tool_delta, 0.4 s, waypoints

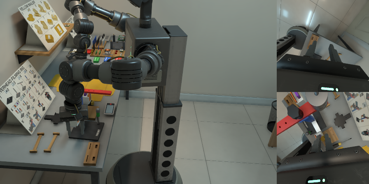R -300 723 1361, -9 97 -24, -93 0 37, 15. L -237 745 931, 0 100 0, -98 0 -20, 42. Base. Camera 1002, 2 50 86, 100 -4 0

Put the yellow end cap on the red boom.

R586510457500500500486 L500500500 B500500500
